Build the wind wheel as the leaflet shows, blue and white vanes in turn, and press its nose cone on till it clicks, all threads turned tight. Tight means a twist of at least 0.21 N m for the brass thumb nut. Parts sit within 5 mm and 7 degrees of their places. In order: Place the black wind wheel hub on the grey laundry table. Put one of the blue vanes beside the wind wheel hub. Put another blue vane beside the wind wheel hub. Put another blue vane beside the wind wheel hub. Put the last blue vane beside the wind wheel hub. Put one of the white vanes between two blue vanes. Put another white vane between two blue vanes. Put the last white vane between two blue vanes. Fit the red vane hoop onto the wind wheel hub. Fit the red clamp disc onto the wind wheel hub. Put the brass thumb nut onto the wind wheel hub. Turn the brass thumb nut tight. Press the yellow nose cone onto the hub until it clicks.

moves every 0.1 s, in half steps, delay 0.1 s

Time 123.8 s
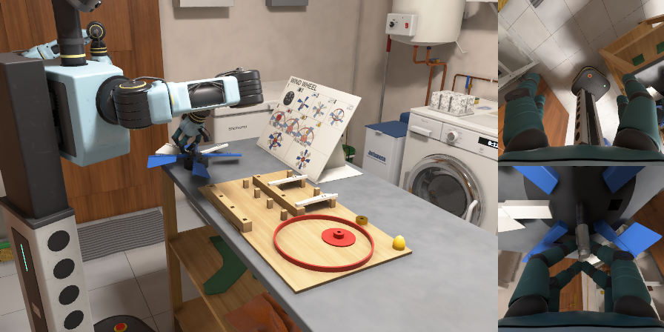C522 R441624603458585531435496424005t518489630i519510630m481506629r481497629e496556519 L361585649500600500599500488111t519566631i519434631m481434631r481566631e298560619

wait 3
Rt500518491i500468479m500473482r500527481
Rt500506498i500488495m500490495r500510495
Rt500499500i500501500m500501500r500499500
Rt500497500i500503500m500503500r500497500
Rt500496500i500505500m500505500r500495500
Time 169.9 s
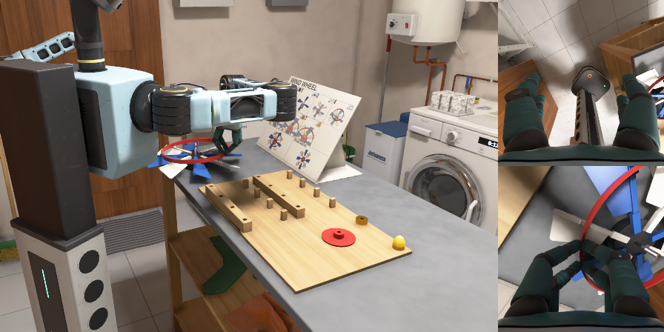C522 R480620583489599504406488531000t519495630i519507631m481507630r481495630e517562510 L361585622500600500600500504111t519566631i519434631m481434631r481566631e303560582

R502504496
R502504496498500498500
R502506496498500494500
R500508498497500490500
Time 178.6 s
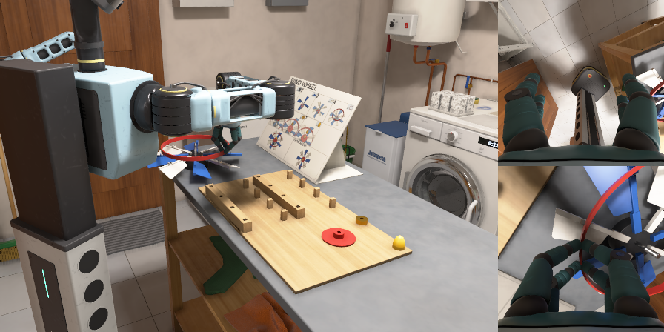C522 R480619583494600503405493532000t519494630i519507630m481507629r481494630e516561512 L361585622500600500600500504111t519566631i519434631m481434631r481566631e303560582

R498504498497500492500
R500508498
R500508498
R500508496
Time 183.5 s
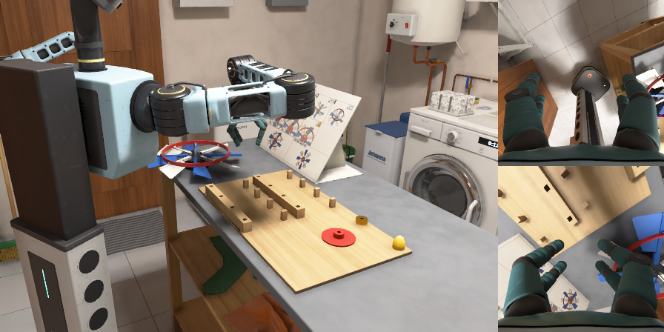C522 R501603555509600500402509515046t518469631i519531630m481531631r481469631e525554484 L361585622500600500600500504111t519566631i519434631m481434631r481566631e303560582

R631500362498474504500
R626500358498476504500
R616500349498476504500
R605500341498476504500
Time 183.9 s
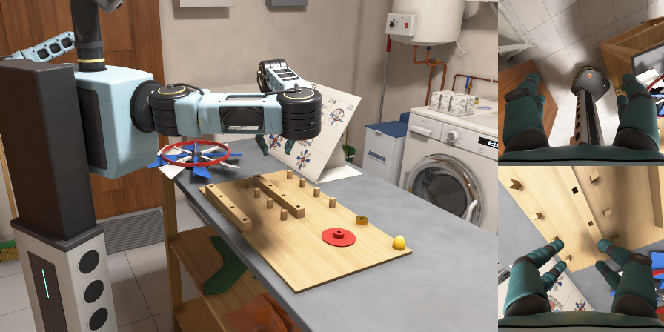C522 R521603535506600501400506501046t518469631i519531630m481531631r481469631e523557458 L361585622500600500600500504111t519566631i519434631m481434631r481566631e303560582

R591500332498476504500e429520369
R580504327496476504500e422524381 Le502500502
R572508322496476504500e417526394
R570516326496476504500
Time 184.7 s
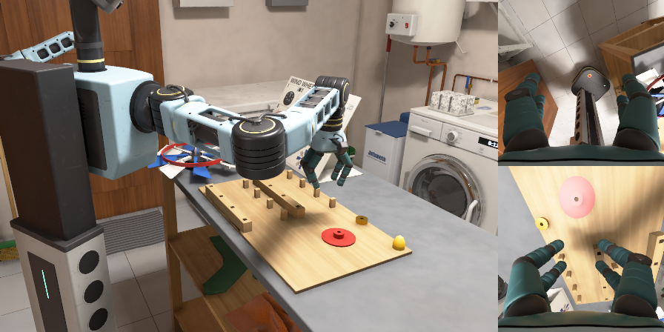C522 R547606485500600501403501476046t518469631i519531630m481531631r481469631e501563424 L361584621500600500600500504111t519566631i519434631m481434631r481566631e303559582

R521568451
R510562475
R503550490
R500532496
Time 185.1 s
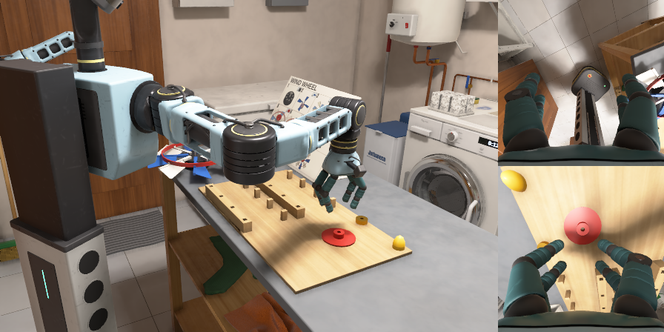C522 R552616475500600500404500471046t518469631i519531630m481531631r481469631e498563422 L361584621500600500600500504111t519566631i519434631m481434631r481566631e303559582

R500518498
R498508498
hold
hold
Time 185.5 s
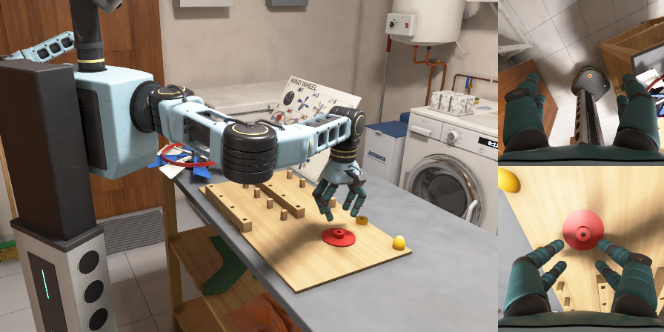C522 R552620475500600500404500470046t518469631i519531630m481531631r481469631e498563421 L361584621500600500600500504111t519566631i519434631m481434631r481566631e303559582

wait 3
R498498500
hold
hold
R496506500502498500500t500504500i500496500m500495500r500505500
R494514500
R492530497t500504500m500495500
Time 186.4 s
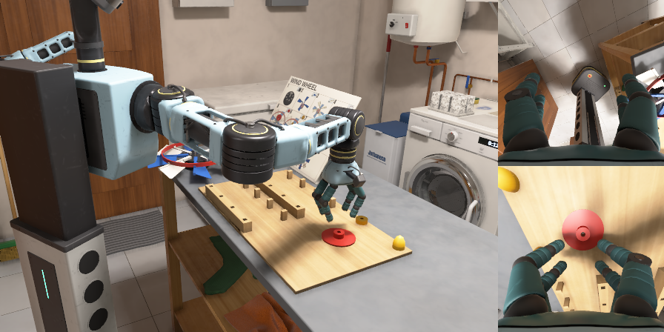C522 R552621475500600500405500470044t518470631i519530631m481529631r481471631e498563421 L361584622500600500600500504111t519566631i519434631m481434631r481566631e303559582

R492542497t500504500i500496500m500495500r500505500
R494548498t500504500i500496500m500495500r500505500
R494548498t500504500i500496500m500495500
R496536498t500504500i500496500m500495500r500504500e502506502
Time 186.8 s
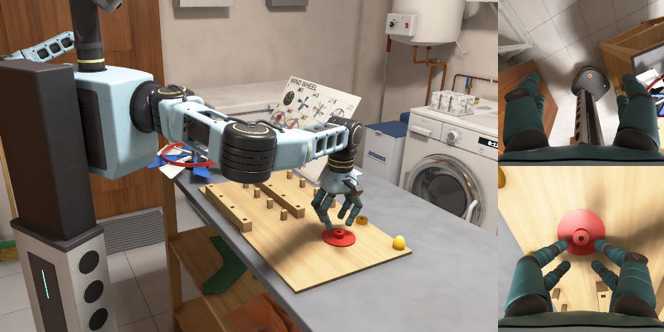C522 R551627475500600500405500470034t518475631i519526631m481523631r481476631e497563421 L361584621500600500600500504111t519566631i519434631m481434631r481566631e303559582

R498524498t500504500i500496500m500495500r500504500
Rt500504500i500496500m500495500r500504500
Rt500504500i500496500m500495500r500504500
R498502500t500504500i500496500m500495500r500504500
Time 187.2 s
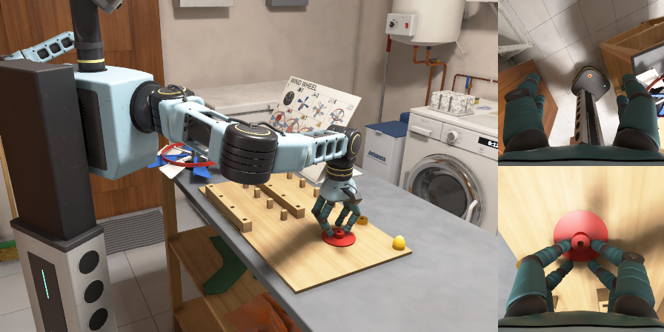C522 R551631475500600500405500470025t518480631i519521631m481518631r481480631e498564421 L361584621500600500600500504111t519566631i519434631m481434631r481566631e303559582

Rt500504500m500495500r500504500
Rt500499500i500501500m500495500r500504500
Rm500495500r500504500
R498500498i500501500m500495500r500504500
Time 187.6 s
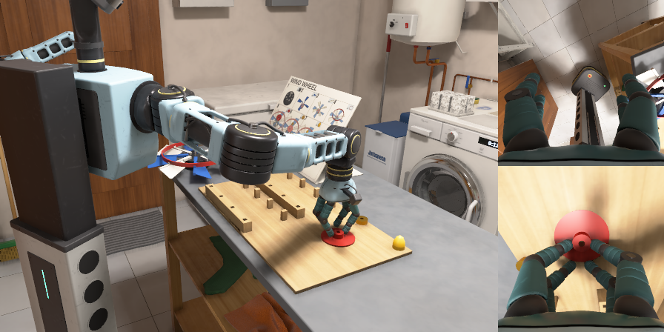C522 R551631475500600500405500470023t518481631i519521631m481512631r481485631e498564421 L361584622500600500600500504111t519566631i519434631m481434631r481566631e303559582

Rm500495500r500504500
Rm500495500r500499500
Rm500499500r500501500
Rt500509497i500486496m500488494r500512495
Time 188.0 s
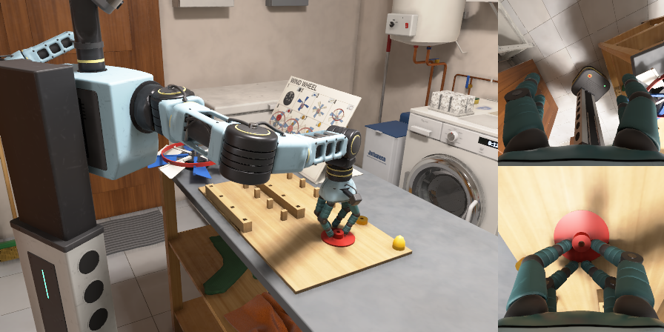C522 R551631475500600500405500470025t518480631i519521631m481507631r481488631e498564421 L361584621500600500600500504111t519566631i519434631m481434631r481566631e303559582

Rt500504500i500496500m500497500r500504500
Rt500499501i500501501r500503501
Rr500502501
Ri500501500r500504500
Rt500503499i500496499m500497499r500503499
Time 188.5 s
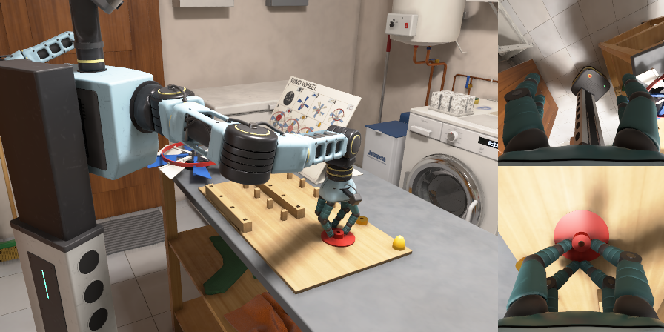C522 R551631475500600500405500470024t518480631i519521631m481505632r481491631e498564421 L361584622500600500600500504111t519566631i519434631m481434631r481566631e303559582

Rt500512496i500482494m500483491r500516492
Rt500520491i500470486m500472482r500527483
Rt500523489i500466481m500468476r500532478
hold
hold
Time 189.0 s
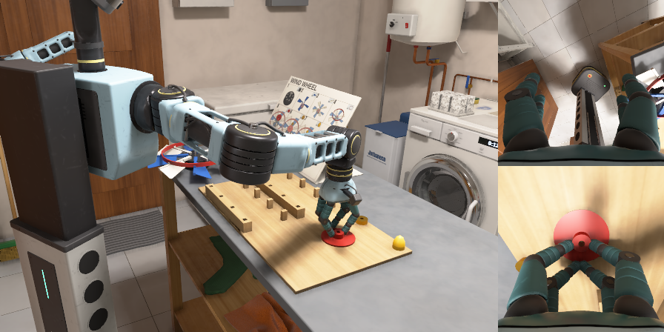C522 R551632475500600500405500470018t518484630i519518631m481503631r481493630e498564421 L361584621500600500600500504111t519566631i519434631m481434631r481566631e303559582

R498494500
R498488498t500511495i500481489r500533478
R498474498
R498468498t500495505i500506506m500501501r500503501
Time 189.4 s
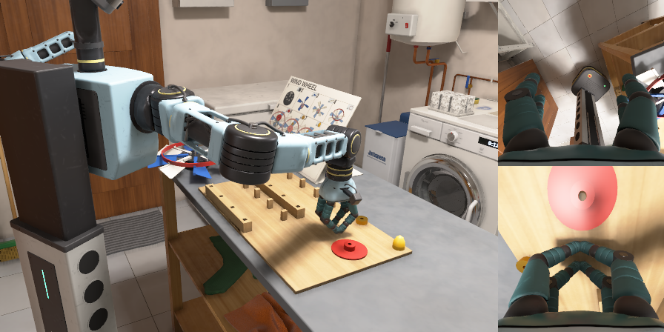C522 R551631475500600500405500470000t518494626i519504625m481503630r481493630e497564421 L361584621500600500600500504111t519566631i519434631m481434631r481566631e303559582

Ri500505506
Rt500497504i500504504r500503500
R500494500t500502501i500499502m500499499
Rt500504500i500496500
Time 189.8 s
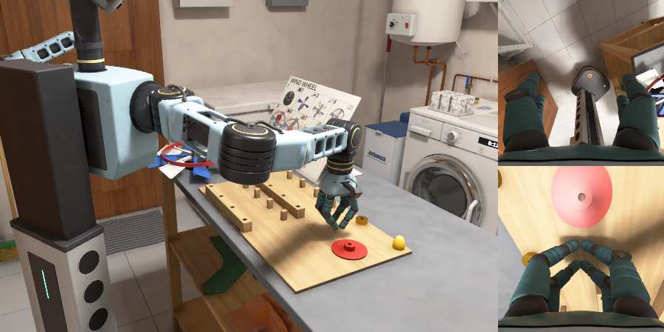C522 R551627475500600500405500470002t518490630i519508630m481506632r481492632e497563421 L361584621500600500600500504111t519566631i519434631m481434631r481566631e303559582

Rt500505500
R498496498t500493500i500509500m500509499r500492499
R498486494500498500500t500480500i500521500m500521499r500480499
R501474484500494500500t500477499i500524499m500524499r500477499
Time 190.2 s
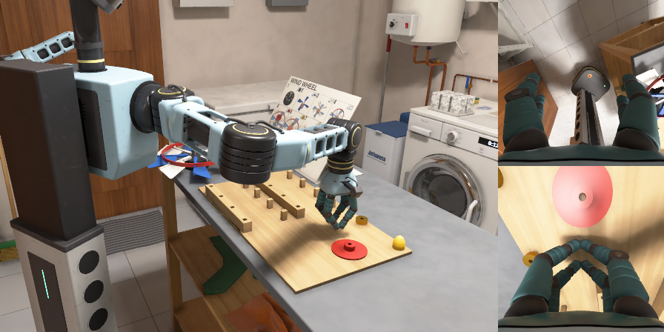C522 R551627475500600500405500470000t518492631i519507631m481508632r481492632e497563421 L361584621500600500600500504111t519566631i519434631m481434631r481566631e303559582

R507464460500486500500t500483500i500518500
R512460439500480500500
R515470425500476500500i500504500m500504500
R515482429500476500500r500498500
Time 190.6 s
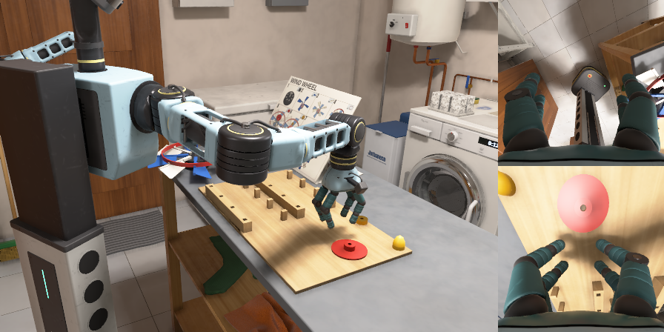C522 R552622470500600501407500464044t518469631i519530631m481530631r481471631e495563419 L361585622500600500600500504111t519566631i519434631m481434631r481566631e303559582

R509494449
R506498470498490500500
hold
R500500494
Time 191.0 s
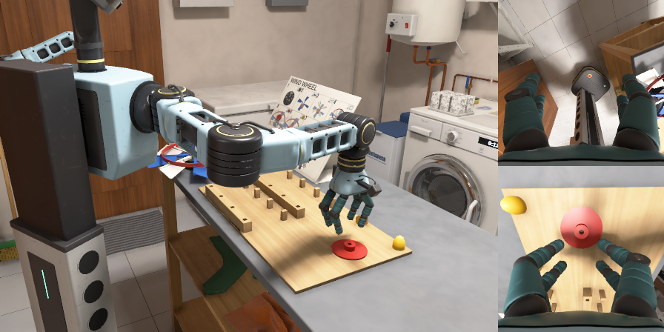C522 R554620461500600501411500455046t518469631i519531631m481531631r481469631e491563417 L361584621500600500600500504111t519566631i519434631m481434631r481566631e303559582

hold
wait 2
R498506500t500505500i500495500m500495500r500505500e502508502
R498516500
R498530498t500505500i500495500m500495500r500505500
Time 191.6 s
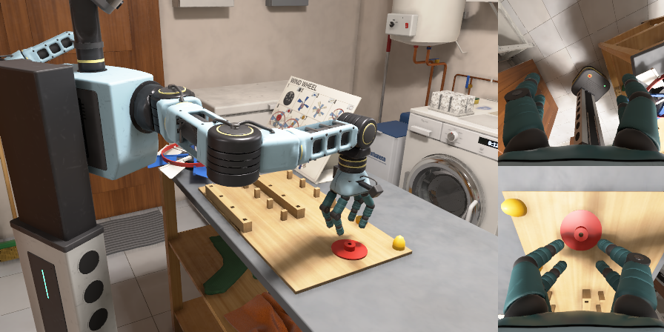C522 R554621461500600500411500454045t518469631i519531631m481531631r481470631e491563417 L361584621500600500600500504111t519566631i519434631m481434631r481566631e303559582

R498542498t500506500i500494500m500495500r500505500
R498548498t500506500i500494500m500495500r500505500
R498548498t500506500i500494500m500495500r500505500
R498538498t500506500i500494500m500495500r500505500
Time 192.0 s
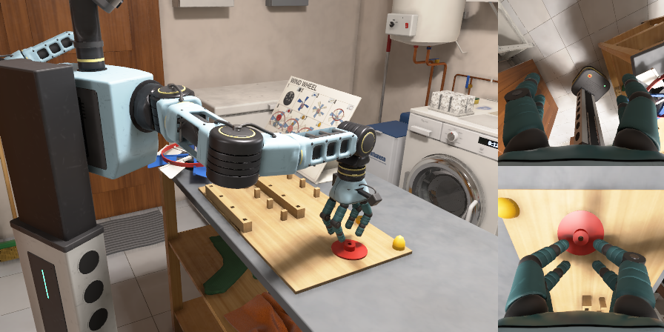C522 R554626461500600500411500454031t518477631i519524631m481525631r481476631e492563417 L361584621500600500600500504111t519566631i519434631m481434631r481566631e303559582

R498526500t500506500i500494500m500495500r500505500
Rt500506500i500494500m500495500r500505500
Rt500500499i500499500m500495500r500505500
Rm500495500r500505500
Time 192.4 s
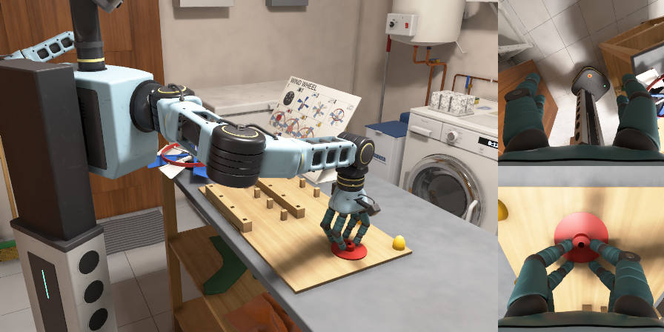C522 R554631461500600500411500454021t518482632i519519632m481520631r481481631e492563418 L361584621500600500600500504111t519566631i519434631m481434631r481566631e303559582

Rm500495500r500505500
Rm500495500r500505500
Rm500495500r500505500
Rt500499500m500495500r500505500
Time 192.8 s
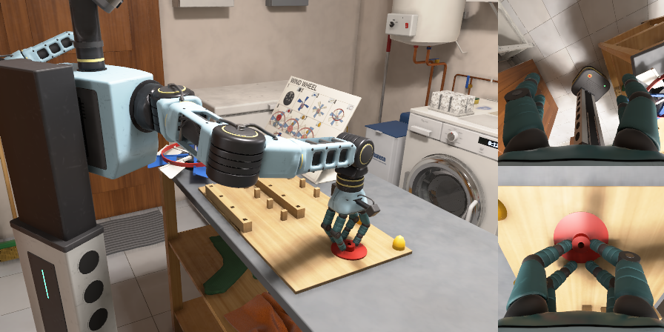C522 R554632461500600500411500454022t518481631i519519632m481514631r481486631e492563418 L361584621500600500600500504111t519566631i519434631m481434631r481566631e303559582

Rm500495500r500505500
Rm500495500r500505500
Rm500495500r500505500
Rt500508498i500486495m500489495r500511495
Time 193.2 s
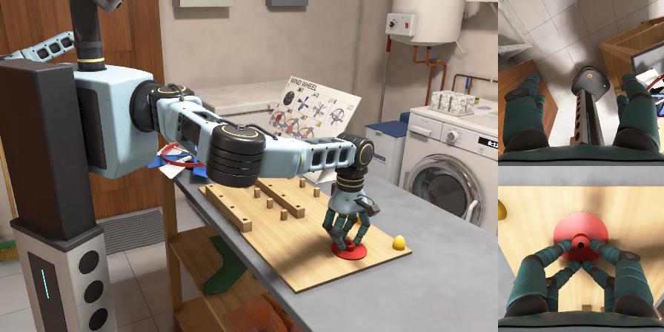C522 R554632461500600500411500454023t518480631i519519632m481508631r481492631e492563418 L361584621500600500600500504111t519566631i519434631m481434631r481566631e303559582

Rt500516494i500474488m500478486r500522486
Rt500523489i500465480m500469477r500530477
Ri500467481m500471478r500529478
Ri500467481m500470479r500529479
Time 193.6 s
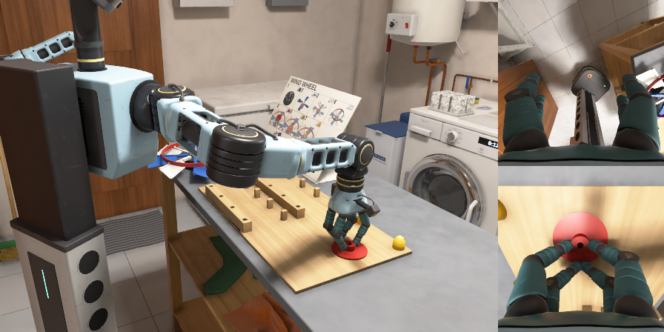C522 R554632461500600500411500454018t518482630i519516631m481505630r481495630e492563418 L361584621500600500600500504111t519566631i519434631m481434631r481566631e303559582

Rt500521491i500466481m500471479
hold
hold
R498494498
R498488498
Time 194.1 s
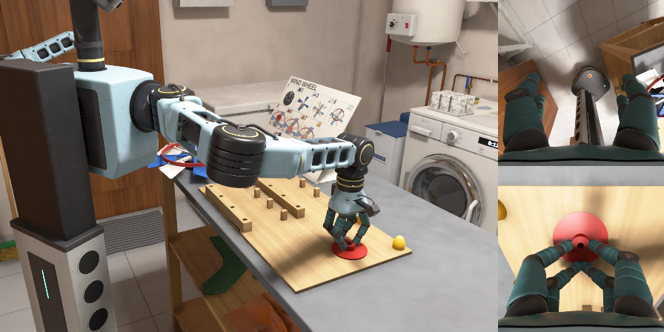C522 R554632461500600500411500454018t518483630i519516631m481505630r481495630e492563418 L361584621500600500600500504111t519566631i519434631m481434631r481566631e303559582

R498474498e496504498
R500458498e496504498
R500438500e496504498
R498420500
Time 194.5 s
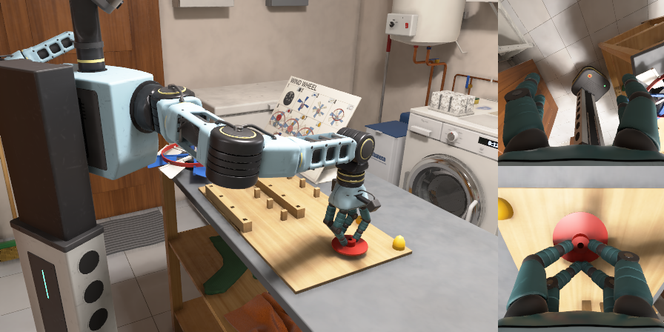C522 R554628461500600500411500454018t518483630i519516631m481505630r481495630e492564417 L361584621500600500600500504111t519566631i519434631m481434631r481566631e303559582

R494408506
R489404517
R473414546
R459430579e523498514
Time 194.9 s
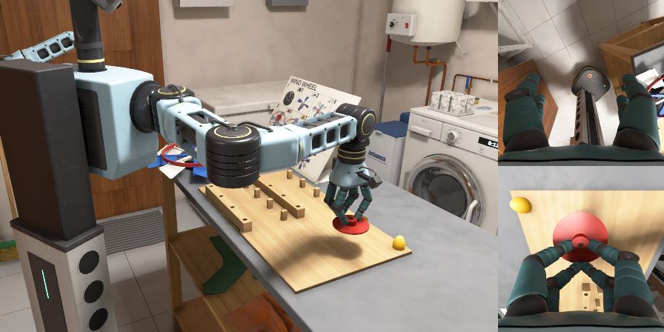C522 R553614462501600500411501454018t518483630i519516631m481505630r481495630e491563417 L361584621500600500600500504111t519566631i519434631m481434631r481566631e303559582

R442452616e538502525
R432468642
R429480660
R433488670
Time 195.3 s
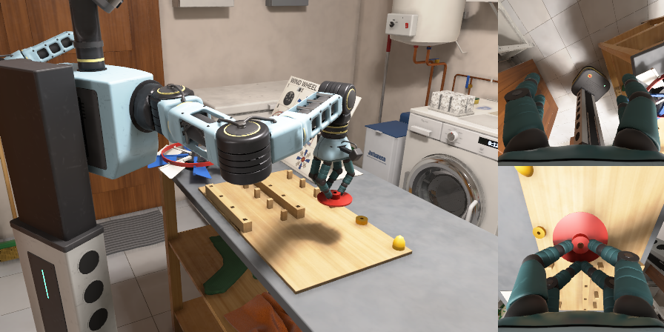C522 R545606479501600500411501454018t518483630i519516631m481505630r481495630e496562420 L361584621500600500600500504111t519566631i519434631m481434631r481566631e303559582

R434494674
R432498674
R423500669
R409500664
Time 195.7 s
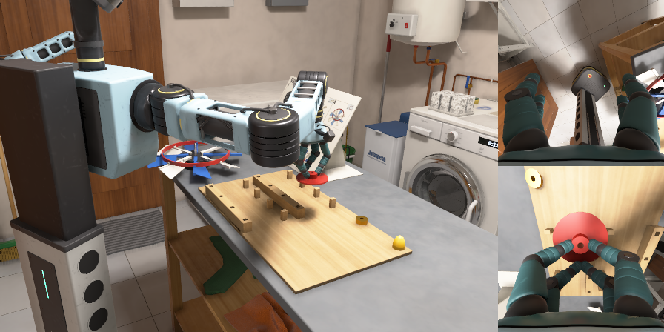C522 R537605503501600499411500454018t518483630i519516631m481505630r481495630e510560432 L361584622500600500600500504111t519566631i519434631m481434631r481566631e303559582

R397500656
R386500649
R374500640
R365500631e534490647
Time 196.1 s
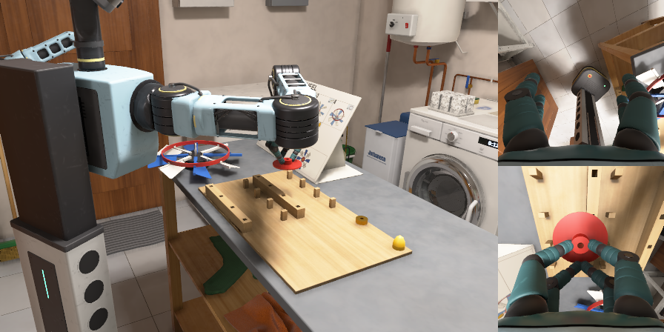C522 R523605527501600499411500454018t518483630i519516631m481505630r481495630e521558452 L361584622500600500600500504111t519566631i519434631m481434631r481566631e303559582

R354498619e522486648
R347498608e508482653
R343496604
R345496604
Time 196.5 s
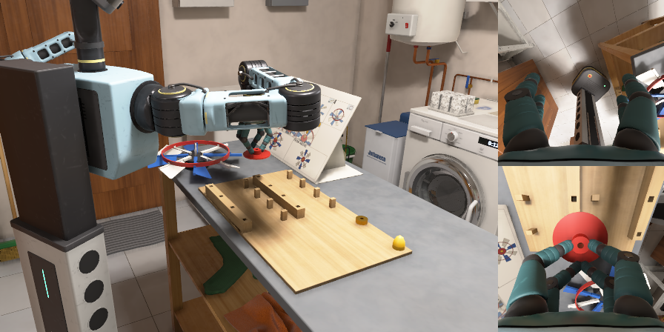C522 R500605549501600499411500454018t518483630i519516631m481505630r481495630e526556475 L361585622500600500600500504111t519566631i519434631m481434631r481566631e303560582

R348496610
R354496617
R359496625
R365496631
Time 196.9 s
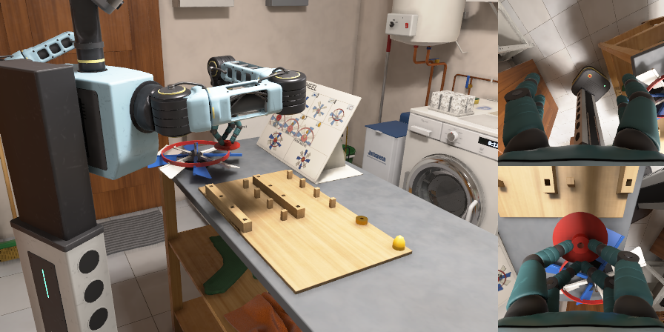C522 R477604566501600499411500454018t518483630i519516631m481505630r481495630e521554501 L361585622500600500600500504111t519566631i519434631m481434631r481566631e303560582

R373498634
R383500631
R405510610
R428522583
